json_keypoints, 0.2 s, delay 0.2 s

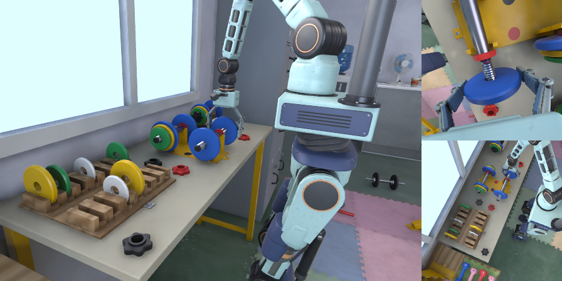R 351 -213 55, 0 -2 -100, 100 -4 0, 123. Base. Camera 25 828 377, 33 -89 -31, -93 -36 5
{"arm": {"points": [350.9, -209.8, 175.0, 279.1, -210.0, 55.3, 422.0, -215.4, 54.9]}, "base": [0.0, 0.0, 0.000]}

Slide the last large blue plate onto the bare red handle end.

{"arm": {"points": [352.4, -167.8, 179.4, 286.5, -168.3, 59.6, 417.4, -173.2, 59.3]}, "base": [-0.1, 0.0, 0.000]}
